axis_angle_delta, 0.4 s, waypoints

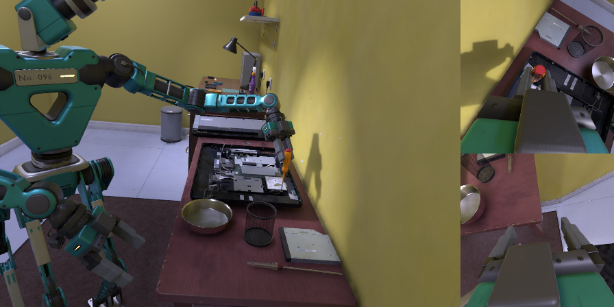R 581 -27 86, 48 57 -67, 72 -69 -6, 94. L 543 565 160, 65 -29 -70, -41 -91 0, 24. Camera 1057 -265 549, -63 68 -38, 71 70 8

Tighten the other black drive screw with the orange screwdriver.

right position: 0.0 0.0 0.0
left position: 0.1 -0.1 0.3; rotation: 0.42 0.48 0.77 1.2; gripper: 0.0
